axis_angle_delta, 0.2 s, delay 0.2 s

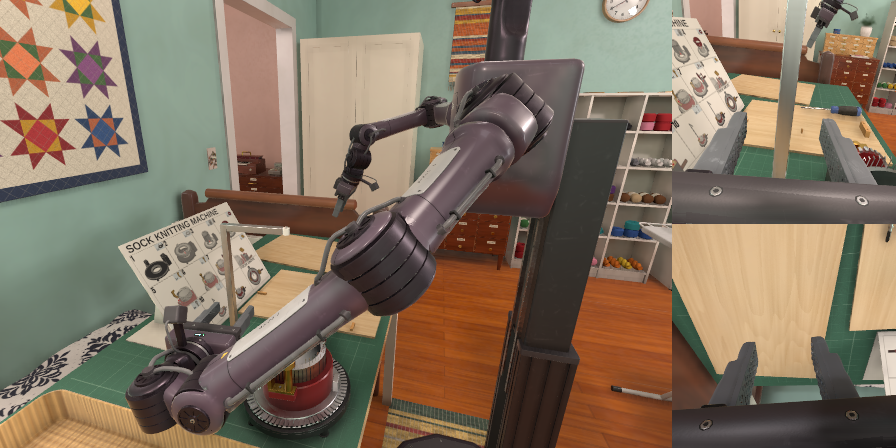R 485 -338 219, 36 -10 -93, 5 99 -9, 44. L 512 307 195, 11 -99 0, -99 -11 0, 60. Base. Camera 163 794 560, 27 -91 -32, -96 -28 0

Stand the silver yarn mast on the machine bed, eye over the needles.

right position: 0.0 0.0 0.0
left position: -0.8 3.1 0.5
base: 0.0 0.0 0.0
